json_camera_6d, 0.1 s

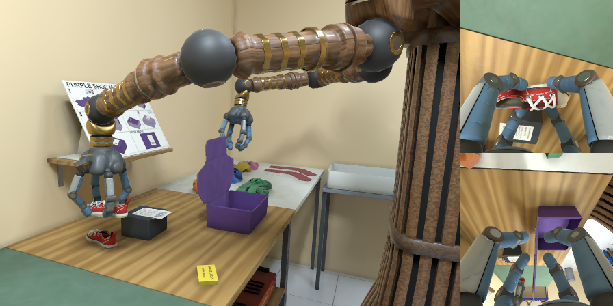R 18 -33 1494, -16 97 -20, 44 -11 -89, 46, tips 0 -33 179, 33 0 179, 0 32 179, -32 0 179. L -364 159 970, -5 99 15, -80 5 -60, 53, tips 0 39 176, 34 0 176, 0 -33 176, -40 -3 177. Base. Camera 471, 3 -99 -16
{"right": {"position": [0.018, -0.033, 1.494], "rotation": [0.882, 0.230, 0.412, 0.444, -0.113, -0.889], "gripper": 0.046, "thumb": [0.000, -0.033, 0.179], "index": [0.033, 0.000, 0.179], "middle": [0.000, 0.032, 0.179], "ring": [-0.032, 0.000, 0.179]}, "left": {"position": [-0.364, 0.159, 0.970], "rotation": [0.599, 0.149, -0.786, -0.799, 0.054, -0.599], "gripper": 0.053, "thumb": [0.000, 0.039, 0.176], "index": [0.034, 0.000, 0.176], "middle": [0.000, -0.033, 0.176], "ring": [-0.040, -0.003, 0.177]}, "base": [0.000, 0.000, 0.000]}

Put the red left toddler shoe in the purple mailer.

{"right": {"position": [0.018, -0.034, 1.494], "rotation": [0.882, 0.230, 0.412, 0.444, -0.112, -0.889], "gripper": 0.045, "thumb": [0.000, -0.033, 0.179], "index": [0.033, 0.000, 0.179], "middle": [0.000, 0.033, 0.179], "ring": [-0.033, 0.000, 0.179]}, "left": {"position": [-0.333, 0.138, 0.974], "rotation": [0.708, 0.132, -0.694, -0.705, 0.088, -0.703], "gripper": 0.038, "thumb": [0.001, 0.033, 0.174], "index": [0.025, -0.001, 0.172], "middle": [0.000, -0.027, 0.173], "ring": [-0.030, -0.002, 0.173]}, "base": [0.000, 0.000, 0.000]}
